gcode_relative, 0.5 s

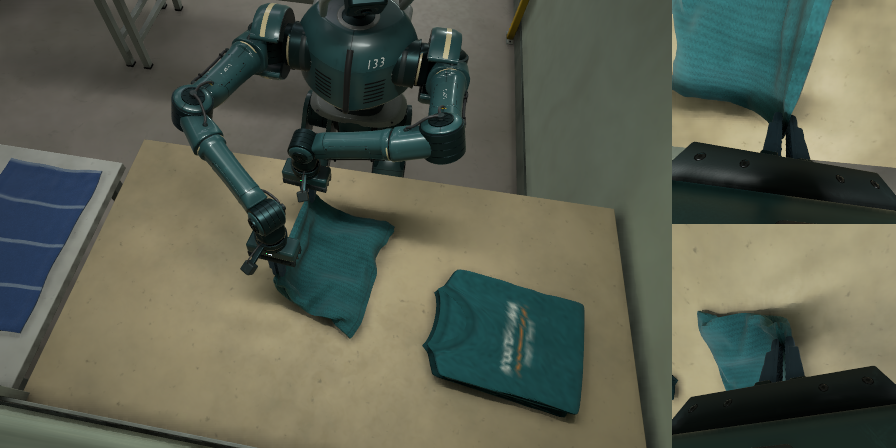R 575 -76 933, 13 5 -99, -7 -100 -6, 6. L 357 -55 932, 0 1 -100, -8 -100 -1, 7. Base. Camera 953 138 1934, -47 -9 -88, -21 98 1

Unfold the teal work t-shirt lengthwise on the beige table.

T1 G91 G1 X-2.9 Y-43.0 Z-39.2 A-2.1 B0.2 C0.0 S0.2
T2 G91 G1 X-2.9 Y-43.0 Z-39.3 A-0.1 B-1.1 C0.1 S0.0
